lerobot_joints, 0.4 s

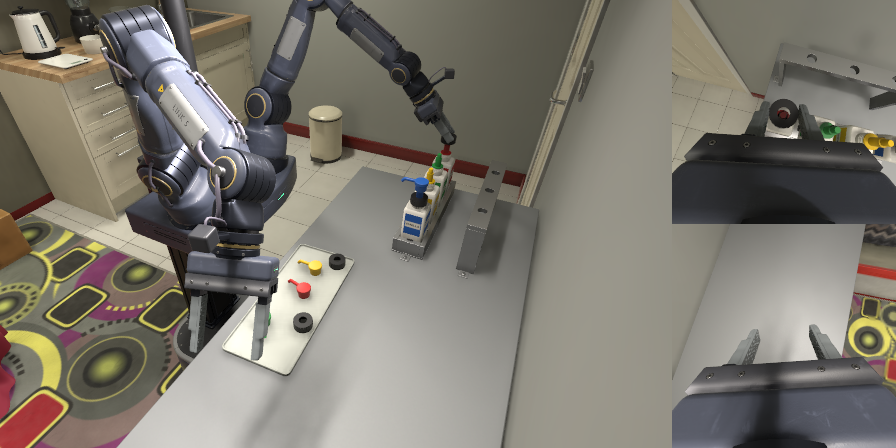R joints -9 22 -37 85 -44 48 69, 495 -538 265, 19 -59 -78, -95 -32 0, 72. L joints -3 20 -15 100 -35 18 24, 584 336 215, 64 11 -76, 18 -98 1, 41. Torso joints 527. Base. Camera 766 -763 722, -35 71 -62, 90 44 0
{"right_j1.pos": -9.0, "right_j2.pos": 21.5, "right_j3.pos": -36.8, "right_j4.pos": 84.8, "right_j5.pos": -44.2, "right_j6.pos": 48.5, "right_j7.pos": 69.1, "right_grip.pos": 65, "left_j1.pos": -3.4, "left_j2.pos": 20.0, "left_j3.pos": -15.0, "left_j4.pos": 100.3, "left_j5.pos": -35.0, "left_j6.pos": 18.3, "left_j7.pos": 23.9, "left_grip.pos": 37, "t1.pos": 527.0, "forward.pos": 0.0, "left.pos": 0.0, "turn_left.pos": 0.0}

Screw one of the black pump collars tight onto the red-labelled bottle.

{"right_j1.pos": -9.0, "right_j2.pos": 21.6, "right_j3.pos": -36.8, "right_j4.pos": 84.8, "right_j5.pos": -44.2, "right_j6.pos": 48.5, "right_j7.pos": 69.1, "right_grip.pos": 65, "left_j1.pos": -4.5, "left_j2.pos": 23.6, "left_j3.pos": -18.7, "left_j4.pos": 102.4, "left_j5.pos": -37.2, "left_j6.pos": 12.2, "left_j7.pos": 26.9, "left_grip.pos": 28, "t1.pos": 527.0, "forward.pos": 0.0, "left.pos": 0.0, "turn_left.pos": 0.0}
